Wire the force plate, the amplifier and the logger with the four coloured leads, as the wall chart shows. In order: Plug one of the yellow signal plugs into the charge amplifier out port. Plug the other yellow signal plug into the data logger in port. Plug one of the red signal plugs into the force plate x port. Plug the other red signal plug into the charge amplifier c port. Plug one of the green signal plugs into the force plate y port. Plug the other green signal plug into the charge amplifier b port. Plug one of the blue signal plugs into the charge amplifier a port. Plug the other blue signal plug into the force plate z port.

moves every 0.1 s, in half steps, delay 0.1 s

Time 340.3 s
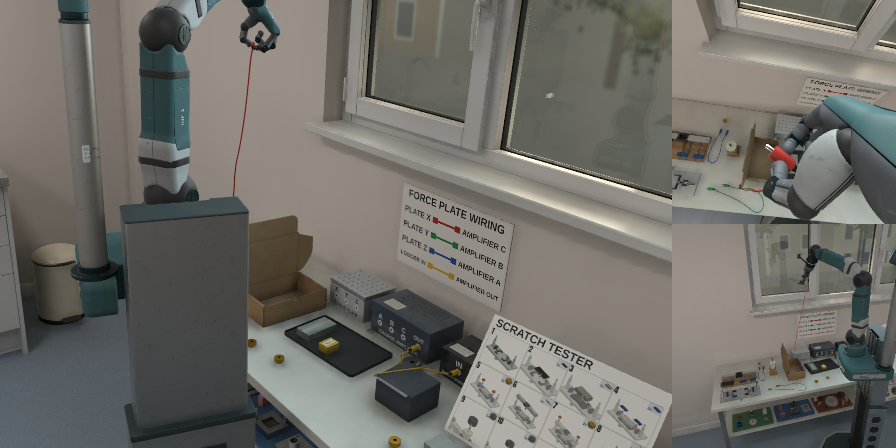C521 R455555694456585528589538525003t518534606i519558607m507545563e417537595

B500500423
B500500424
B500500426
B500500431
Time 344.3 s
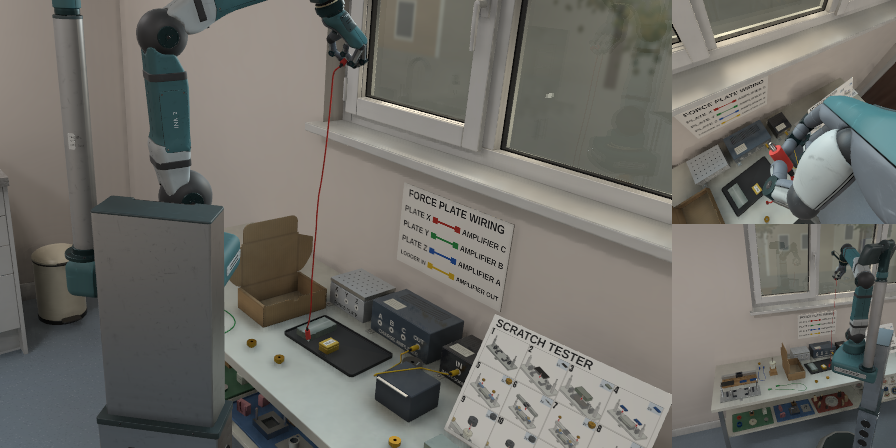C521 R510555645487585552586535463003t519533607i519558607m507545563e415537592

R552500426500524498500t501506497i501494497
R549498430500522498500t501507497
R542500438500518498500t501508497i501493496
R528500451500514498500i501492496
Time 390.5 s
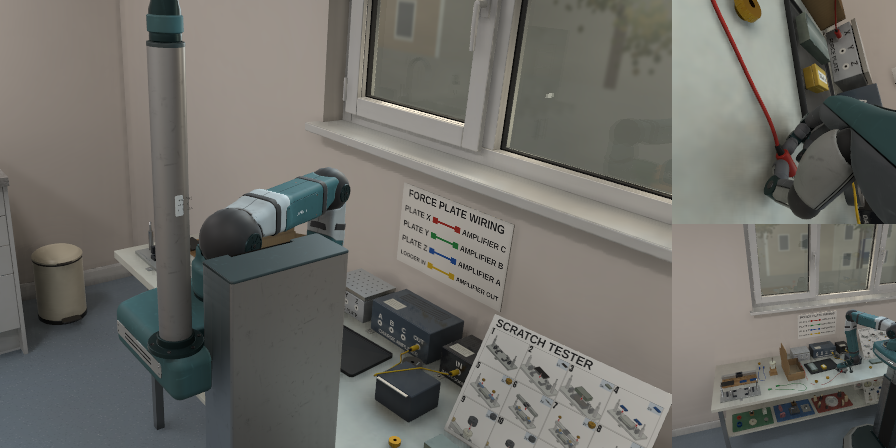C521 R509756621534594494512502599001t518535605i518559606m506543569e501619611

Rm500500497
hold
R501494496m500500497
R500480498
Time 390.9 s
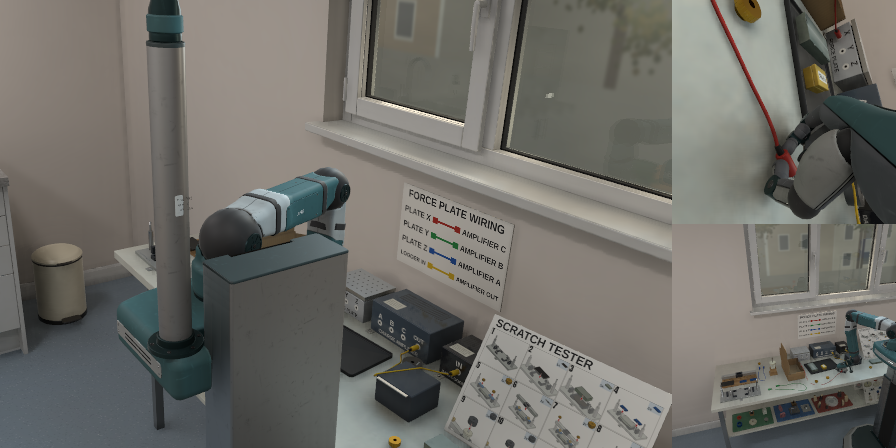C521 R509756620534594494512502599001t518535606i518559606m506543566e501618611

R498462502500498498500m500501498
R495448503498496498500t500503499i500496499m500501498
R489436506496492499500i500497499m500501499
R484426512496490499500
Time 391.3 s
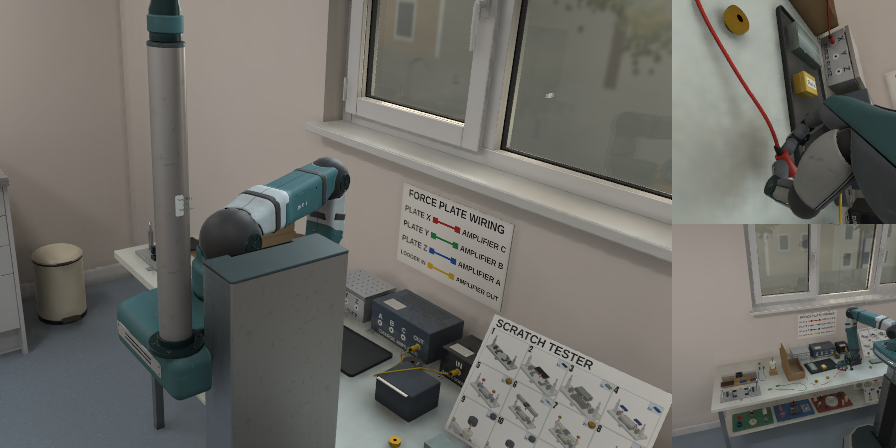C521 R508747621534594494509503600002t518535606i518559607m506544563e499606610

R477418517495484497500i501496498
R470410523493480495500t501504498i501495498
R465406526491478496500t501505497i501495497
R463404528491478496500t501506497i501494497
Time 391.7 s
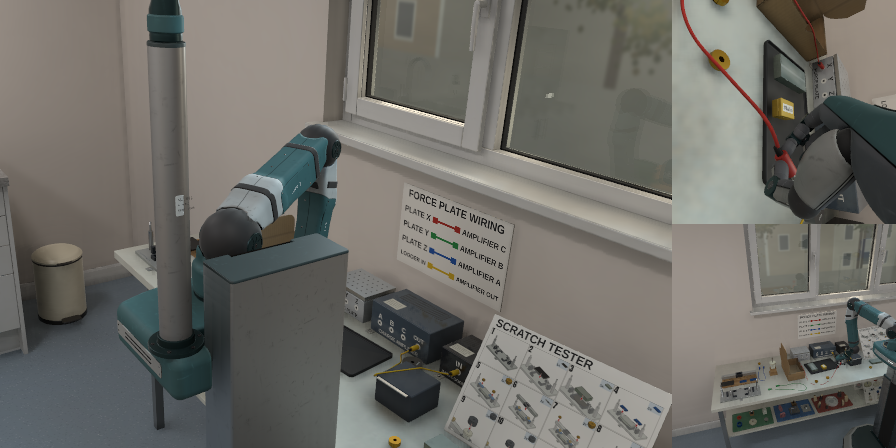C521 R503728625538592494496508600002t518534606i518559607m506545563e490585607

R465406530493478495500t501507497i501493497
R466406532493478495500t501508496i502493496
R468406531493480495500
R470404533495480495500i501492496
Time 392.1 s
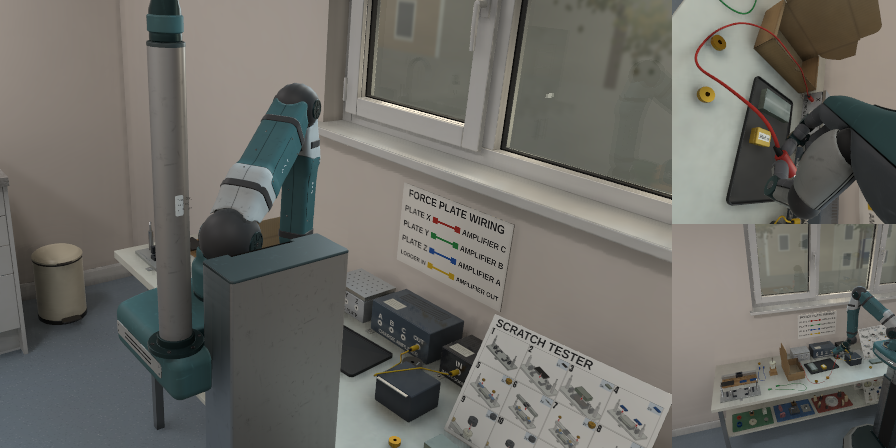C521 R495707632542591496479513597002t518535606i519558607m506545563e478564596

R472404533495482497500
R475402534495484497500
R477404536497484497500
R477404536497484497500
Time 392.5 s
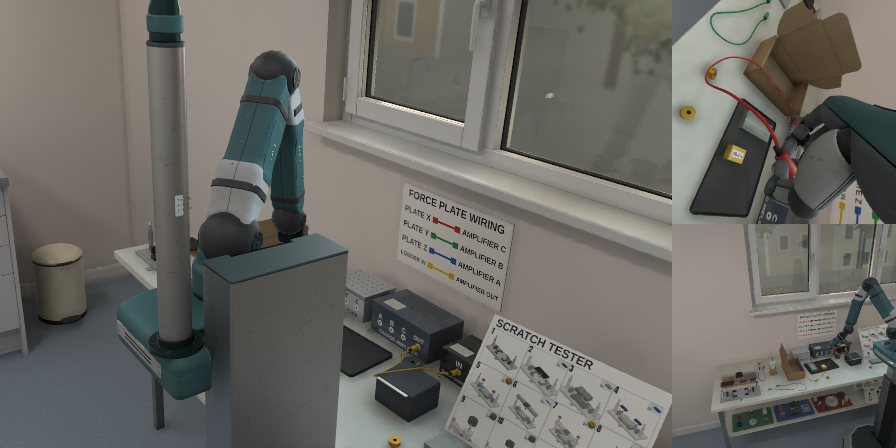C521 R490685639545589499467517593002t518535606i518558607m506545563e469549580

R482404539495482495500
R493414542492482493500
R524460544488486492500
R556512541484488491500t501505498i501494497
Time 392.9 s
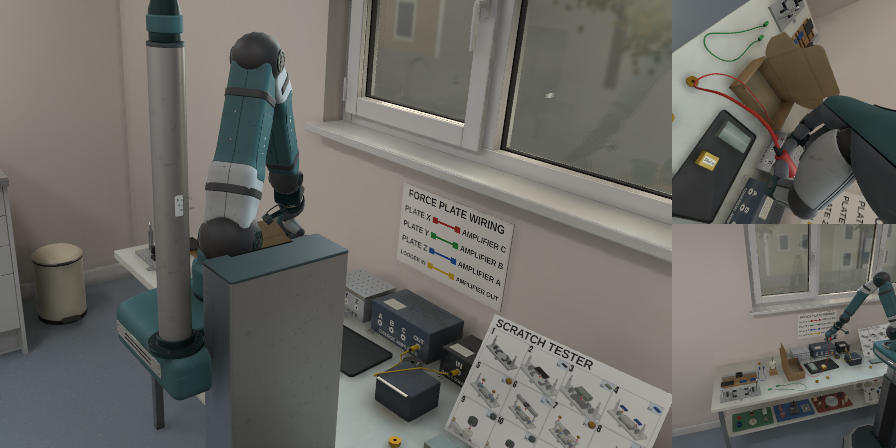C521 R488666648549587502456523587002t518535606i518558607m506545563e465544571

R570554532484492491500i501495498
R569574518489496494500i501494497
R567580508491498494500t500507498
R567582506489498496500t501507497i502493496
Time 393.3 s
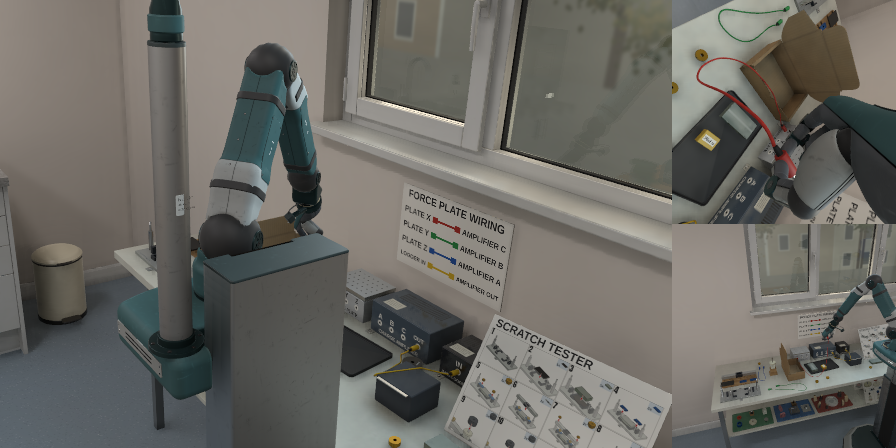C521 R502678653554584495453535581002t518535606i518558607m506545563e474554586

R567584508489498496500t501508496i502492495
R567584508489498496500
R569582508491498498500i501492496
R567582506491498498500
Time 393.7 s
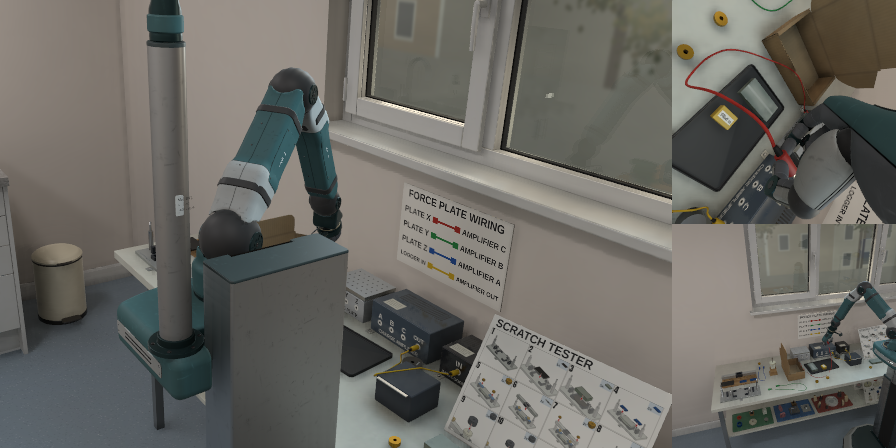C521 R517697655556582488453544577002t518535606i519558607m506545563e485568598

R567584508489496498500
R565582509489494498500
R565582509491496498500
R565582507492496500500
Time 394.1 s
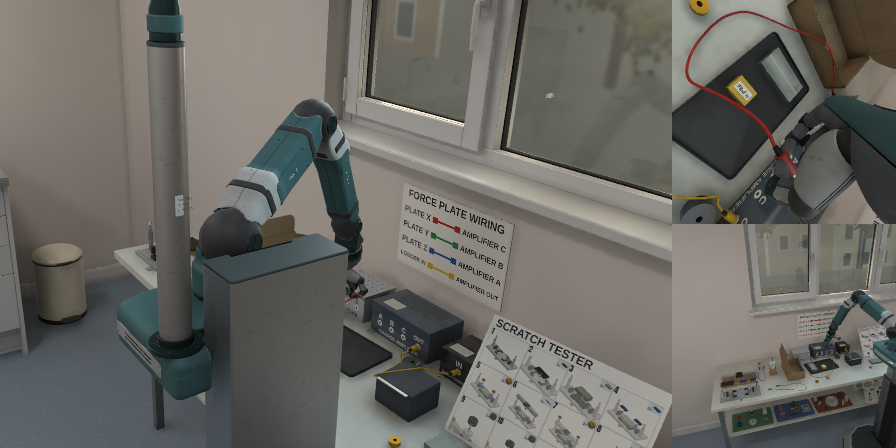C521 R532715657557580483451550571002t518535606i519558607m506545563e495586605

R565582507490494500500
R561580509492494500500
R553574509494496499500
R544568507494496501500
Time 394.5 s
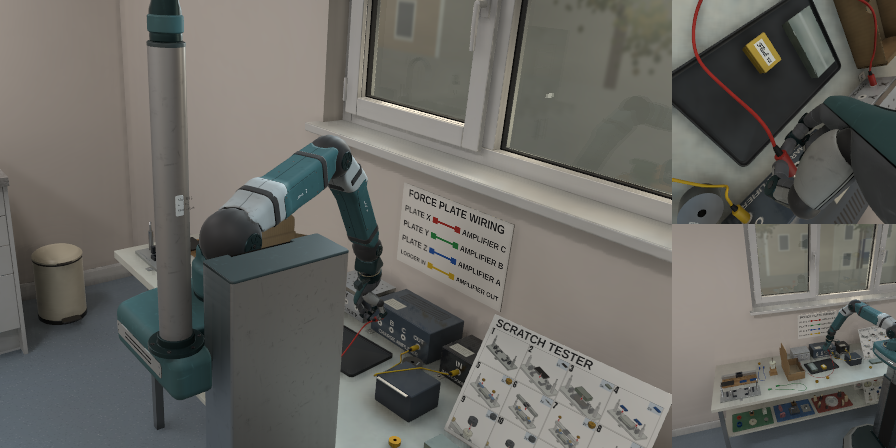C521 R546733658558579479448555566002t518535606i519558607m506545563e503607608

R534558507
R526550507500498500500
R516540507500498500500
R507530505
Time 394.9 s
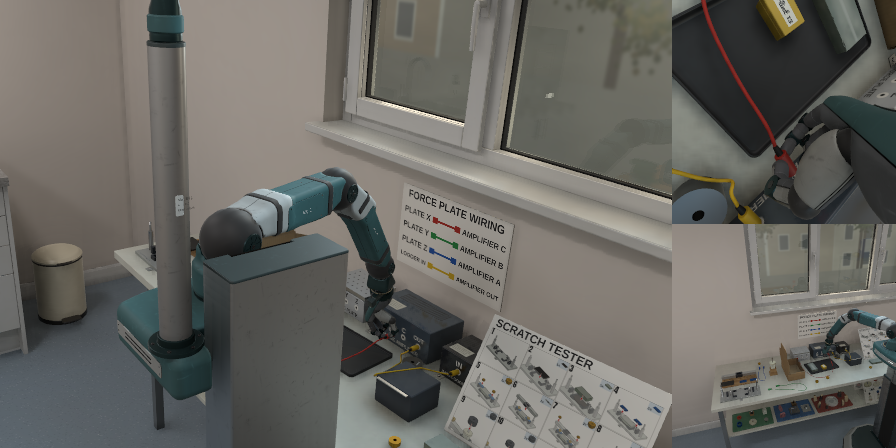C521 R553745660557579477447557563002t518535606i519558607m506545563e506622608

R503516503t502507497i501493496
Rt501506498i500494497
Rt501503499i500496498
hold
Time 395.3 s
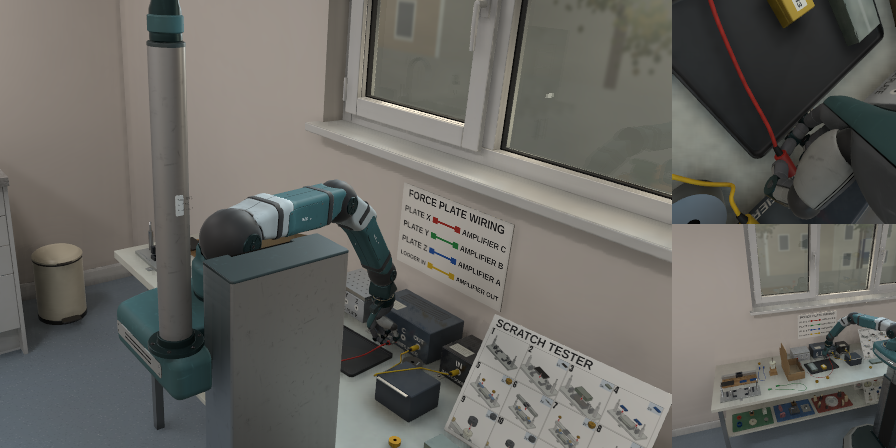C521 R553748660558579478447557563002t518535606i518558607m506545563e506625608

R500500500
R505498503498498500500
R509498506496496501500
R512498508496496501500
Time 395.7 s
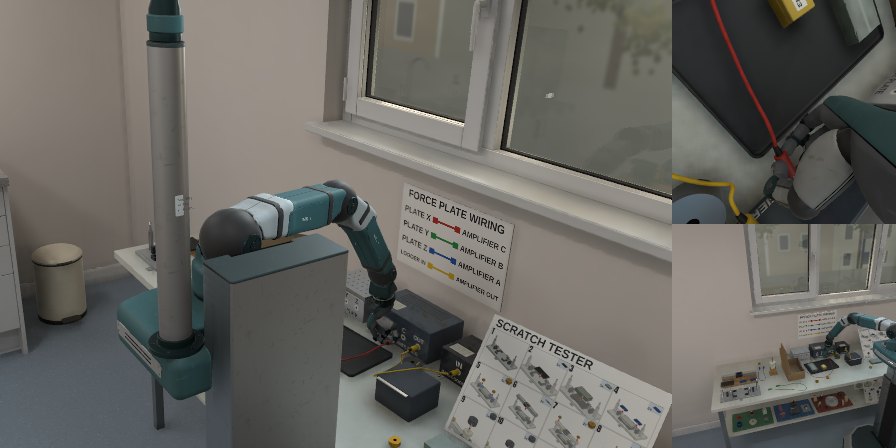C521 R554748661558579477446557562002t518534607i518558607m506545563e506626607

R514498507498496500500
R511500506498498500500
R507500505
R505500505
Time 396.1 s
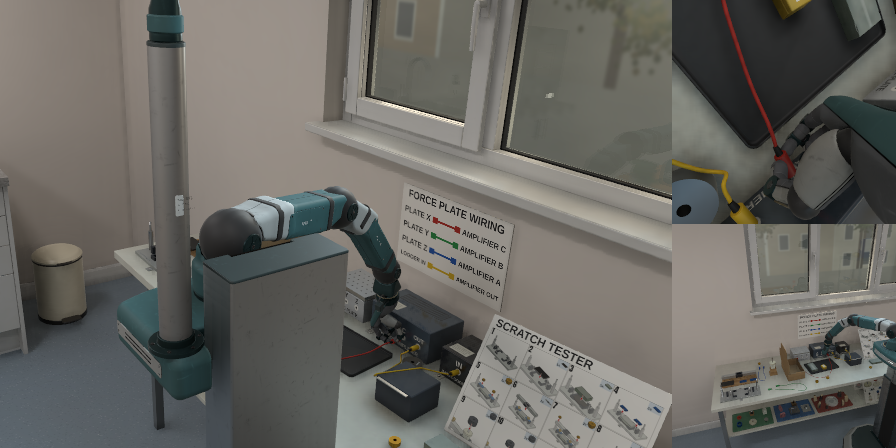C521 R556748662558578477444558559002t518534607i518558607m506545563e506630607

R505500505
R505500503
R505500503
R505500505
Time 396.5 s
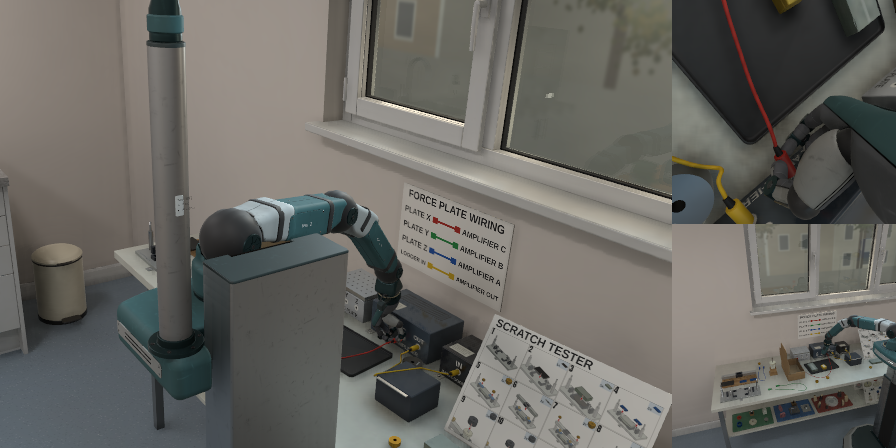C521 R558748663558578477444558559002t518534607i518558607m506545563e506631607

R507498505
hold
Rt500505498i501495497
R502500502t500506498i501494497
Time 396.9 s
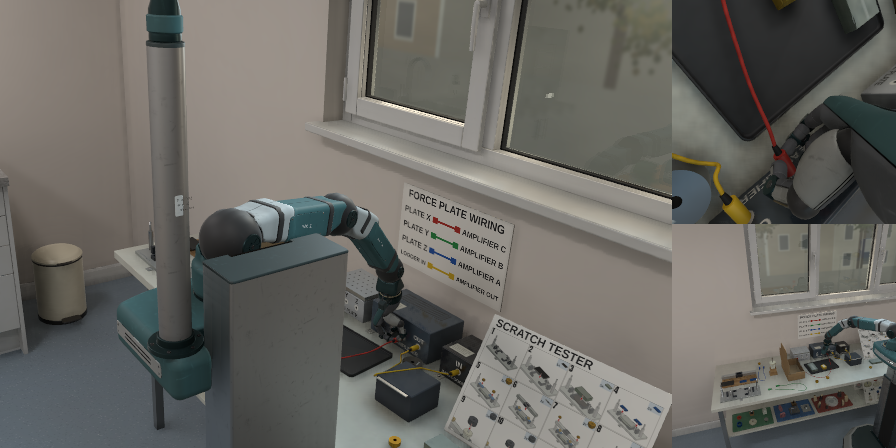C521 R558748664558578477444558559002t519534607i518558607m506545563e506632607

Rt500507497
Rt500509496i502491495
R505498503t501513493i503487492
R507498503500502500500t501514493
